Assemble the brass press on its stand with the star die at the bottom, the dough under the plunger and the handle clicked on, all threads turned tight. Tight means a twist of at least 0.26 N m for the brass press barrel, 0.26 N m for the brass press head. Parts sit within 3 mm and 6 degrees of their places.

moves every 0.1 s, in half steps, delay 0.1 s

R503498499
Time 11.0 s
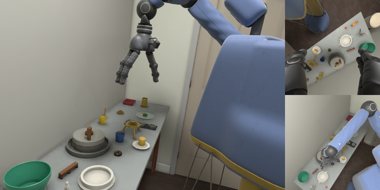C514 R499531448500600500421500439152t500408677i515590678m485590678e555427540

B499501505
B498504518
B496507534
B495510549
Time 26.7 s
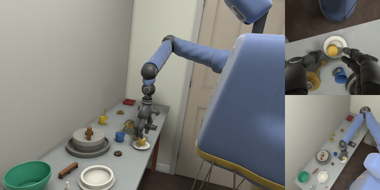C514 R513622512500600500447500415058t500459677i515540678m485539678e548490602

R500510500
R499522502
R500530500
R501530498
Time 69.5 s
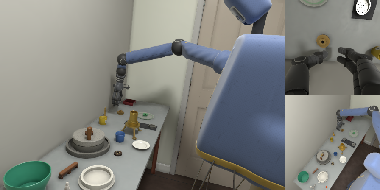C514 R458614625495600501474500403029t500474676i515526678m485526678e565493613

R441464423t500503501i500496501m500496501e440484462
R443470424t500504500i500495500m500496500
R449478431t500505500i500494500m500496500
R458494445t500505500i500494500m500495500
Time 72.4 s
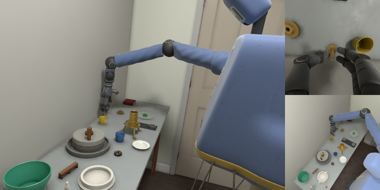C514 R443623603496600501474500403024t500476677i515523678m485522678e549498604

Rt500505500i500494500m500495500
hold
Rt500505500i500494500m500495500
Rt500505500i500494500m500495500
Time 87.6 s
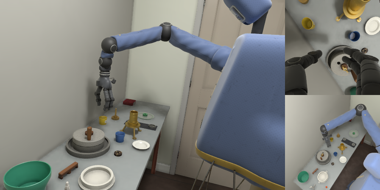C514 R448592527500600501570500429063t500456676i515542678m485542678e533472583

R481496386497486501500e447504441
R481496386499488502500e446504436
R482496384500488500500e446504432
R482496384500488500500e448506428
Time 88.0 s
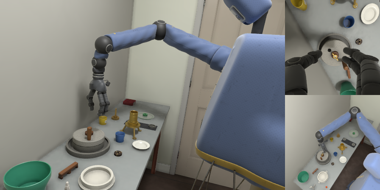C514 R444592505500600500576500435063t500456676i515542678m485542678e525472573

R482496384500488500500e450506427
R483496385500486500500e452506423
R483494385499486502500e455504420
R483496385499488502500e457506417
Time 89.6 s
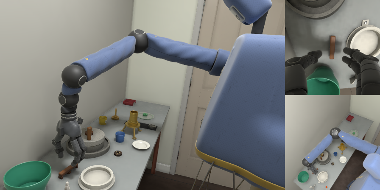C514 R432625436500600500591500458063t500456676i515542678m485542678e493495515

R502512501
hold
hold
hold
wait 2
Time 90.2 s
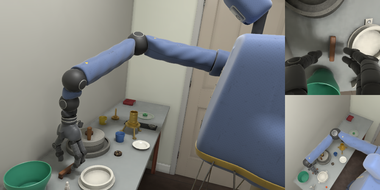C514 R432626436500600500591500458063t500456676i515542678m485542678e493497515

R504498502
hold
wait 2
R500504500t500508500i500492500m500492500
R499510502t500503500i500498500m500498500
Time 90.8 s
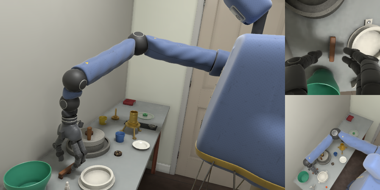C514 R432626436500600500591500458063t500457676i515542678m485542678e493497515

R499516502t500513498i500490499m500490499
R500518500t500504500i500495500m500495500
R503520499t500504500
R503520499t500501501
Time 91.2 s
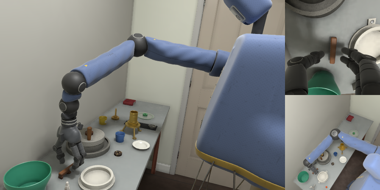C514 R431630437500600500591500458045t500466675i515534678m485534677e493500515

R503516499t500514497i500490498m500490498
R501512498t500501501i500498500m500498500
Rt500507499i500493499m500494499
Rt500493502i500503501m500503501
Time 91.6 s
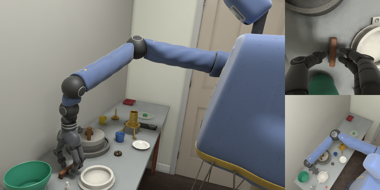C514 R431634437500600500591500458032t500473675i515528677m485528677e493502514

Ri500503501
Rt500495501
R502498501t500504500i500496500m500497500
Rt500505500i500495500m500496500
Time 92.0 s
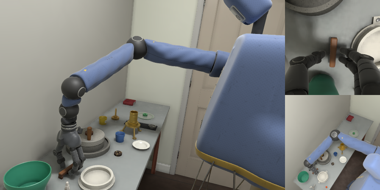C514 R431634437500600500591500458041t500468676i515531678m485531678e493502514

hold
Rt500504500i500495500m500496500
Rt500504500i500495500m500496500
Rt500504500i500495500
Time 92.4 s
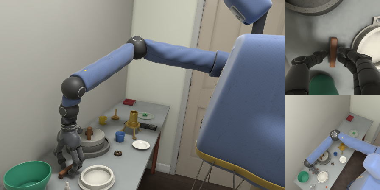C514 R431634437500600500591500458031t500473676i515526678m485527678e493502514

Rt500504500i500495500m500496500
Rt500504500i500495500m500496500
Rt500504500i500495500
Rt500504500i500495500m500496500
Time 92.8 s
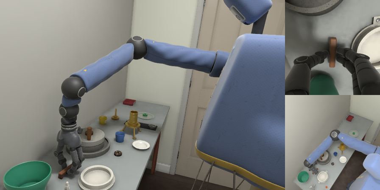C514 R431634437500600500591500458019t500478676i515519678m485521678e493502514

Rt500499500i500500499m500496501
Rt500501500i500499500m500501501
Rt500512495i500491496m500493497
Rt500524489i500482493m500485493
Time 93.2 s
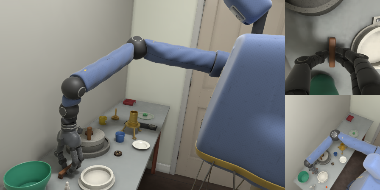C514 R431634437500600500591500458018t500478677i515518678m485520679e493502514

R503496499t500531484i500475489m500477489
R503488499t500529485m500478490
R503474499t500528486
R502454501
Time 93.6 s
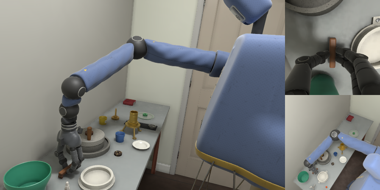C514 R431633437500600500591500458013t500482675i515517678m485519677e493501515

R502432501500498500500
R502410501500496500500e509440504
R502396505500494500500
R504388517501492498500
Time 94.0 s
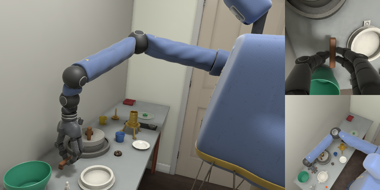C514 R431618437499600500592500460013t500482675i515517678m485519677e495488517

R508394534501488498500
R511406557500482500500
R514424575500478500500
R517448594501476498500e536450569
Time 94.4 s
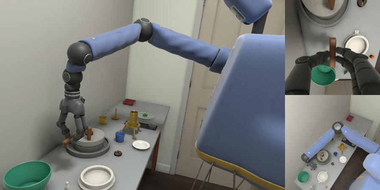C514 R433597446499600500595501470013t500482675i515517678m485519677e501474527

R519468604501476498500e537460576
R522484609500476500500e538474581
R521494611500474500500e539482582
R521500611501474498500e541486578
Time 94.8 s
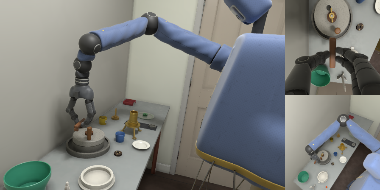C514 R437591468499600500599501488013t500482675i515517678m485519677e510467544

R522498609501474498500e541486572
R522498609501476498500e544486571
R522498609500476500500e546486567
R520498608500474500500
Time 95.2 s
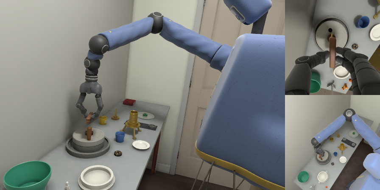C514 R442591492500600500600500507013t500482675i515517678m485519677e520463560

R522498609501474498500
R520498608503476499500
R520498608502476501500
R520498608500474500500e547490552
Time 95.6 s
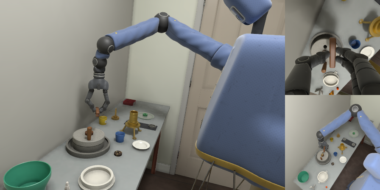C514 R446591516500600500597500525013t500482675i515517678m485519677e531460573

R522498609500474500500e547488548
R522498609502476501500e545490543
R522498609502476501500e544494540
R519498610502474501500e544516551
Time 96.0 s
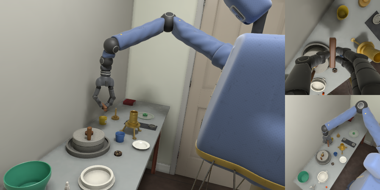C514 R450591537500600499591500541013t500482675i515517678m485519677e539458581

R520498608502474501500e545530558
R522500609501476498500e544526551
R520498608501476498500e542532550
R520496608502474501500e543532548
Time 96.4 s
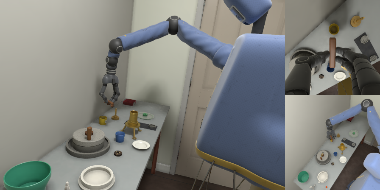C514 R454592561500600499582500558013t500482675i515517678m485519677e550461592

R520498608502476501500e544542551
R522506609502480501500
R520518606503484499500
R517532594503486499500
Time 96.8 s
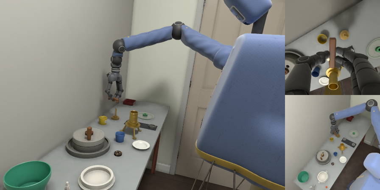C514 R459593588500600499569501572013t500482675i515517678m485519677e561468604

R513548577502490501500e515562532
R511558552e509568530
R508560532e497554516
R502544510502500501500
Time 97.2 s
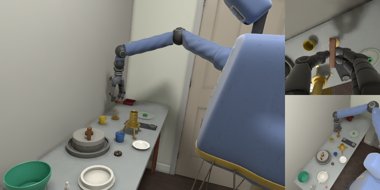C514 R462604604500600499565500576013t500482675i515517678m485519677e564479609

R503528499
hold
R502500496
hold
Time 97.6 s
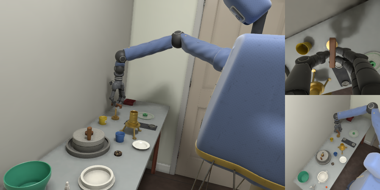C514 R462610605500600500565500576013t500482675i515517678m485519677e563481609

R501498498
Rt500527487m500477490
hold
R500496496
R499496493
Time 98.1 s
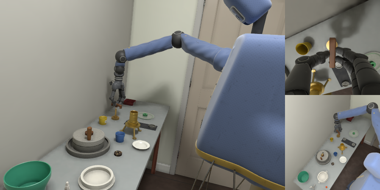C514 R462610605500600500565500576013t500482675i515517678m485518677e563481609

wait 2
R501496498
hold
R501500498
R501508498
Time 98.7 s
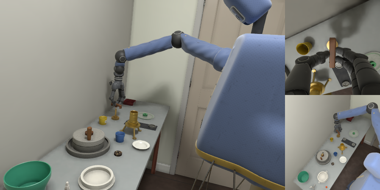C514 R462610604500600500565500576013t500482675i515517678m485518677e563481609

R501514498503498499500
R502516496504498500500
R500512496504500500500
R500510496504500500500
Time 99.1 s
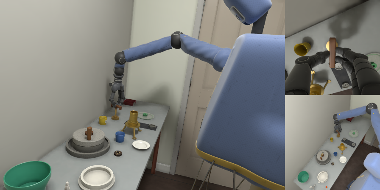C514 R462613604500600502564499576013t500482675i515517678m485518677e562482609

R500506496
hold
hold
R501504498
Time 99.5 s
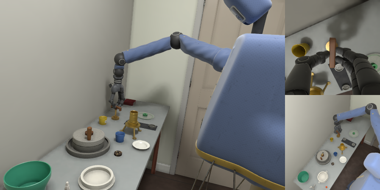C514 R462615604501600503564497576013t500482675i515517677m485518677e561483609

R501508498
R501512498
R501518498e497534507
R501522498e500544511
R503524499t500528486m500479491e499538508
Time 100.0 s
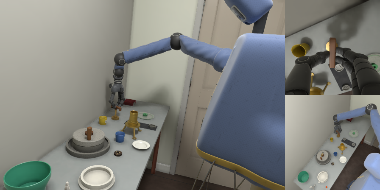C514 R462615604500600504564497576013t500482675i515517677m485518677e561486610

R503526499e496532505
Re495522502
R501518498
R501510498
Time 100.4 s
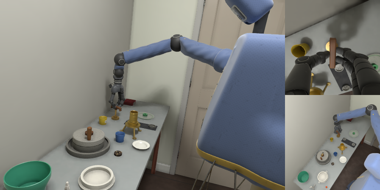C514 R462615604500600504564497576013t500483675i515517677m485519676e561488610

R501502498
R503492499
R503486497
R502482496
